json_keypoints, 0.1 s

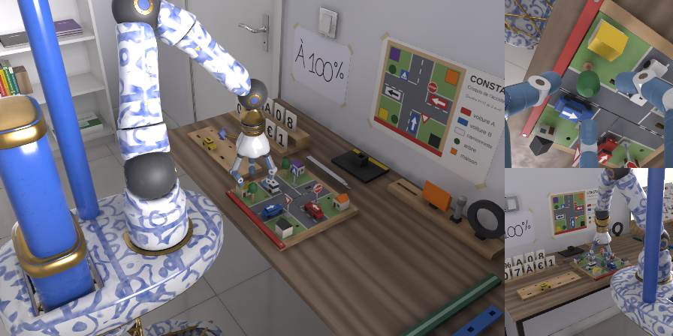R 359 60 99, 1 0 -100, 100 2 1, 56, tips 0 -36 147, 31 18 147, -31 18 147. Base. Camera -178 -778 827, 44 69 -57, 84 -54 0
{"arm": {"points": [358.4, 60.3, 218.8, 321.5, 59.1, 98.5, 397.2, 60.9, 99.1], "thumb": [0.0, -36.5, 146.6], "index": [30.7, 17.7, 146.6], "middle": [-30.9, 17.9, 146.7]}, "base": [0.0, 0.0, 0.000]}

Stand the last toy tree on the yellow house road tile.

{"arm": {"points": [365.1, 62.9, 261.2, 321.3, 61.3, 141.0, 410.4, 63.4, 141.5], "thumb": [0.0, -42.9, 146.7], "index": [36.8, 21.7, 146.6], "middle": [-36.9, 21.8, 146.8]}, "base": [0.1, 0.1, 0.000]}
